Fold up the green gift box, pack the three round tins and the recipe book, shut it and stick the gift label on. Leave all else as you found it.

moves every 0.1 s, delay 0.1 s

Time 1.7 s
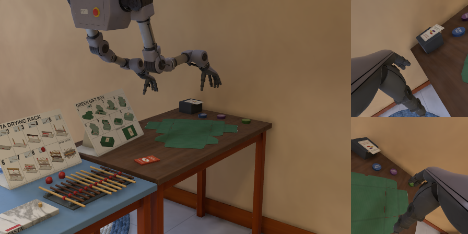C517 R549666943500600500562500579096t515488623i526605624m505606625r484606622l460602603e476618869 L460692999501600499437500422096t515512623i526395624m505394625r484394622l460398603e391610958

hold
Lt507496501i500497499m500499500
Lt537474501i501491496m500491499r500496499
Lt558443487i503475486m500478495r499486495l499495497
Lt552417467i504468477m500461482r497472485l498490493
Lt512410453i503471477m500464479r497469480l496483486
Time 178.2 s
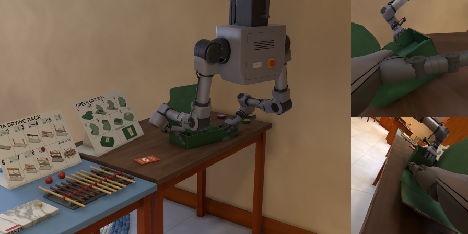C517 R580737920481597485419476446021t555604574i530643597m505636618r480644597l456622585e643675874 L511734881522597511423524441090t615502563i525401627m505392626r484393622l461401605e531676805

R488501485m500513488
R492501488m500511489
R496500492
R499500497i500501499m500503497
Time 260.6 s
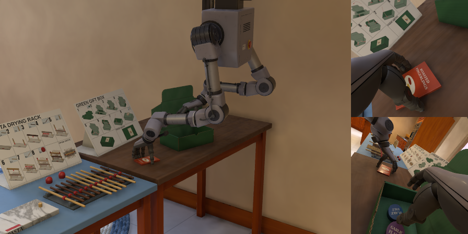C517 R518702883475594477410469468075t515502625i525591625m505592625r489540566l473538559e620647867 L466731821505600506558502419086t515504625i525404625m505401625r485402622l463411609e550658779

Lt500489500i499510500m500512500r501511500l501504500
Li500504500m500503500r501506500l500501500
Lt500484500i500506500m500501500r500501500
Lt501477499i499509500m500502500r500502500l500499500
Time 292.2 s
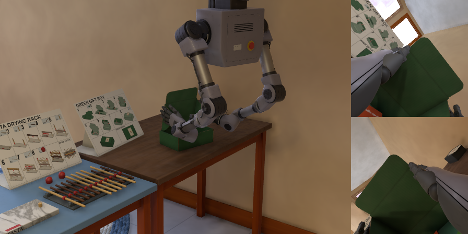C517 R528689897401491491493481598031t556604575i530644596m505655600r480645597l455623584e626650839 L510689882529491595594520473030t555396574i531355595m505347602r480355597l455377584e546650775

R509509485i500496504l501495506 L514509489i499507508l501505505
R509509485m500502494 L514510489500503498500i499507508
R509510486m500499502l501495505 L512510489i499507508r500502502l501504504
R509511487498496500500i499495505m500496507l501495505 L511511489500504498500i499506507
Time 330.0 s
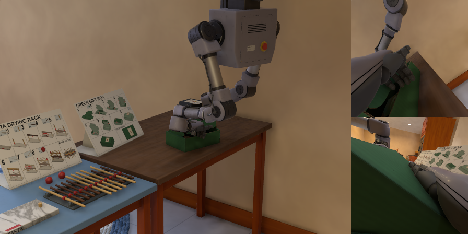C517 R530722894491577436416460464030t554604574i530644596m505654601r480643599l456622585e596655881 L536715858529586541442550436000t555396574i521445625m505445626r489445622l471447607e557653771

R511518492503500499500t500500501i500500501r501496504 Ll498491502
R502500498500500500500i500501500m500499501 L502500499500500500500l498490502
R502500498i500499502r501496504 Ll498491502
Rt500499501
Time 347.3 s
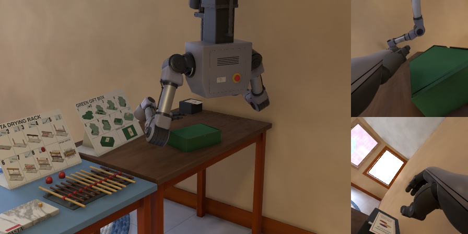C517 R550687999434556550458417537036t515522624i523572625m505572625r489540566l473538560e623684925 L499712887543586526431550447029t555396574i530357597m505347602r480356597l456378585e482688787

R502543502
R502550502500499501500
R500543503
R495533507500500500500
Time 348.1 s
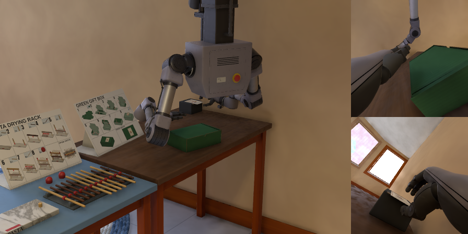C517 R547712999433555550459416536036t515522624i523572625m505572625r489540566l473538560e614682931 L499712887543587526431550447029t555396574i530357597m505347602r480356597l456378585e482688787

R488501511
R489501511
R491500509
R495500505
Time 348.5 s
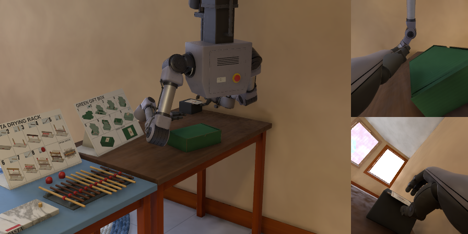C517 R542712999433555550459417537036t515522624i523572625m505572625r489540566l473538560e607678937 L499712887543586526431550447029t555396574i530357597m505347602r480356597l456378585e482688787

hold
hold
hold
R500500500
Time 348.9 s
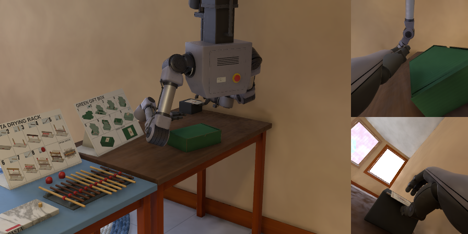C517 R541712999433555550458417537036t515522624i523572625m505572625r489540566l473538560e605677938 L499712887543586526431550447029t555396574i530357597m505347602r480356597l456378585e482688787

hold
Rt500503500i500497500m500497500
R501500499t500505500i500496500m500496500
Ri500496500m500496500
R502499499t500504500i500495500m500496500
R502499499t500503500i500496500m500496500
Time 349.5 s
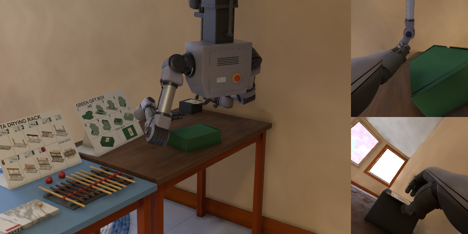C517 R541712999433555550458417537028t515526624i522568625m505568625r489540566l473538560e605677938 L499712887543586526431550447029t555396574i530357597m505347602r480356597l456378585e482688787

R502499498t500503500i500495500m500496500
Rt500504500i500495500m500496500
R501499499t500504500i500495500m500496500
R501499499t500504500i500495500m500496500
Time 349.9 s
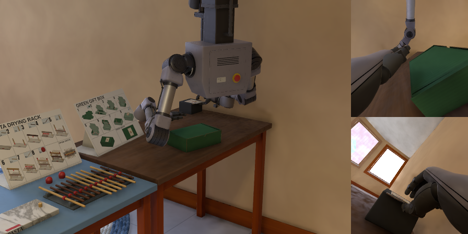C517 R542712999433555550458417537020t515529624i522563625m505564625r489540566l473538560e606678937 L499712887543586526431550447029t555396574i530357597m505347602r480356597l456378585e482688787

R502499499t500504500i500495500m500495500
Rt500504500i500495500m500495500
R501500499t500504500i500495500m500495500
Rt500504500i500495500m500495500
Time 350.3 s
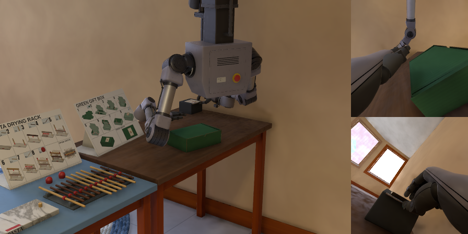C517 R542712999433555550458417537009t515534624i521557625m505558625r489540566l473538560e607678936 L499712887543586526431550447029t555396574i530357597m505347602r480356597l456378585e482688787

R501500499t500504500i500495500m500495500
Rt500504500m500495500
Rt500504500
R500499500t500505500m500499500
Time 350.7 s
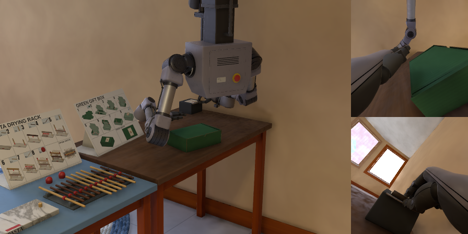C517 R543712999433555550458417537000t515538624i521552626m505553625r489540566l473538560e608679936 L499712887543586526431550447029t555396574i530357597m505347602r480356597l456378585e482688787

Rt500503499i500497499m500498499
R499495501t500507497i500494498m500496498r500500498l500500499
R498489502t501511495i499492497m500493496r500500497l500500497
R497483503
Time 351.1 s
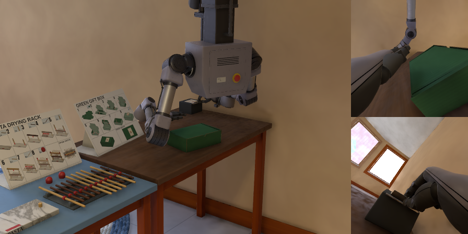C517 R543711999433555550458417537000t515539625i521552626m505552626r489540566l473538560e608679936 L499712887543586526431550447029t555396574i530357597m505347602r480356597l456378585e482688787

R497482503t501512496r500500497
R495481504m500495498r500500497l500500498
R494481505l500500498
R493480506r500500497l500500498
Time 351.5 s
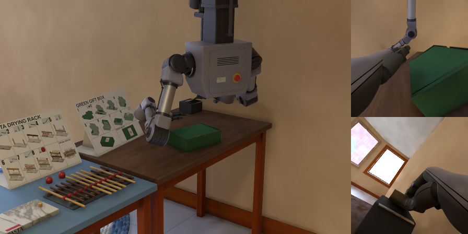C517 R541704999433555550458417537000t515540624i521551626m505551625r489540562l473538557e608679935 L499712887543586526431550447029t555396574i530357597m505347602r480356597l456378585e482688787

R495479505l500500498
R498475501
R503470497t502511496r500501497l500501498
R506467495
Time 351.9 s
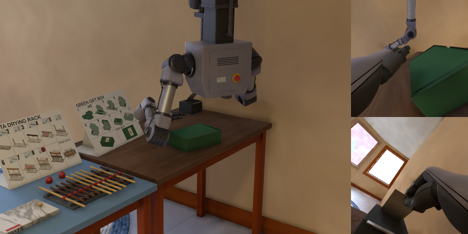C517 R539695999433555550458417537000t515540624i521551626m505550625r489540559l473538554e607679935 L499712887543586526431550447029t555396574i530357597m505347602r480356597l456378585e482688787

R507469494
R505477495i499493497r500501499l500501498
R502489497
R500497499
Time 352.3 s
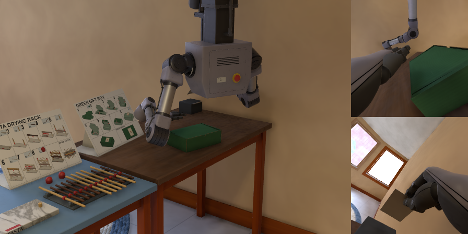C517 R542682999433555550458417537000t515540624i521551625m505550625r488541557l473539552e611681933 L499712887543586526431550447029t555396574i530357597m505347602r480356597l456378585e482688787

Rr500501499l500501499
hold
R492500496500499500500 L500499500
R476501489500497500500 L500498500
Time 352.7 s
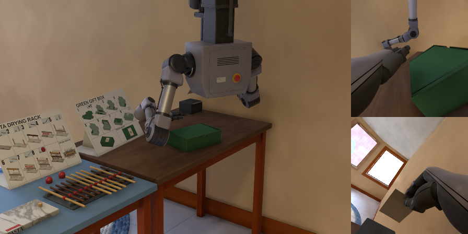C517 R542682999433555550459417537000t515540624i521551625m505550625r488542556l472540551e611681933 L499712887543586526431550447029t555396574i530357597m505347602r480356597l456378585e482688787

R461501482500495500500 L499496500
R453501479500495500500 L499495500
R453501478500495500500 L500495500
R454501478500494500500 L500495500
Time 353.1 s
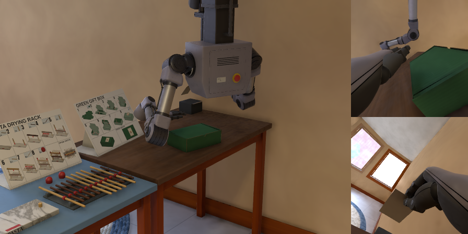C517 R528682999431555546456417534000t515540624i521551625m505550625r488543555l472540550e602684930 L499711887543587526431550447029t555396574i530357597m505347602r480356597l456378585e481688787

R455501478500494500500 L500495500
R455501479500495500500 L500495500
R456501479500495500500 L500496500
R457501480500495500500 L500496499
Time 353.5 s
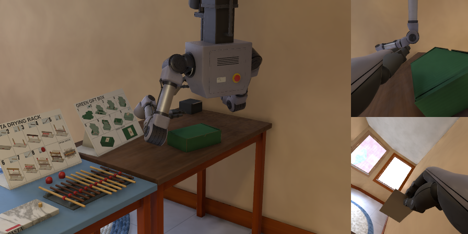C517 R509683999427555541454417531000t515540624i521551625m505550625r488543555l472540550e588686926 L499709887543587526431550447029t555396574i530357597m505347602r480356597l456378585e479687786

R457500480500495500500 L500496500
R459500481500495500500 L500495500
R457501479500495500500 L500495500
R454501478500494500500 L500495500
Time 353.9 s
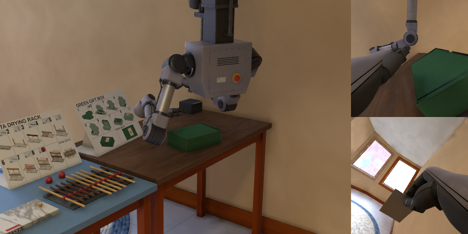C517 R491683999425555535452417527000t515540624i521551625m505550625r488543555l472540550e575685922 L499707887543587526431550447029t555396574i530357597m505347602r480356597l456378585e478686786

R453501478500494500500 L499496500
R459500481500495500500 L500496500
R471500486 L501497500
R487501493499498500500 L501498500
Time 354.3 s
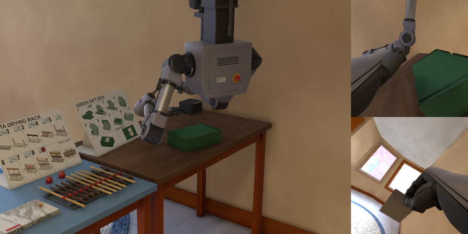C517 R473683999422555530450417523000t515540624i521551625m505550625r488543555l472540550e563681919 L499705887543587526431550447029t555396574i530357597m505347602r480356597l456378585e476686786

hold
R501499501500500500500
hold
hold
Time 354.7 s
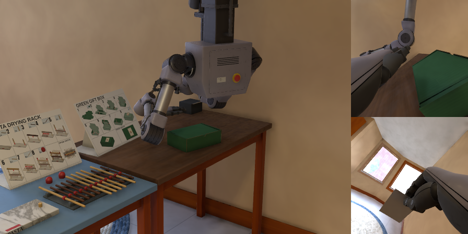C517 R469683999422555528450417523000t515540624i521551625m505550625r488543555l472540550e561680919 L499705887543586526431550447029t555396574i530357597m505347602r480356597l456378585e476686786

hold
hold
hold
hold
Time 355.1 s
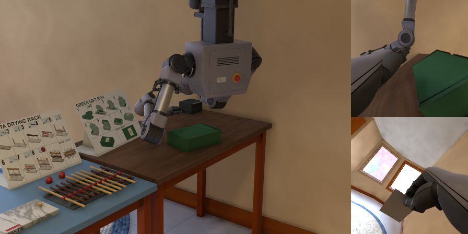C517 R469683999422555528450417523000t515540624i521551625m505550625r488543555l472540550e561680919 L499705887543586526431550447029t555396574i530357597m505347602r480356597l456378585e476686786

B498500499
B493502497
R501501499 L501500499 B486505494
B478509490
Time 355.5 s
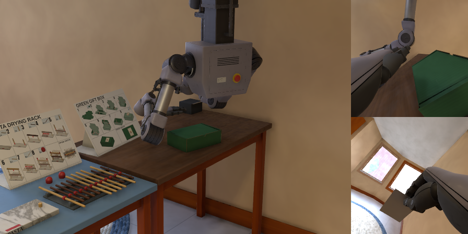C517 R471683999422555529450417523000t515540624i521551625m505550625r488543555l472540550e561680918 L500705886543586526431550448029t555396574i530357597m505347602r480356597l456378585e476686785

B470512486
B463515483
R500500499 B458517480
B452519477
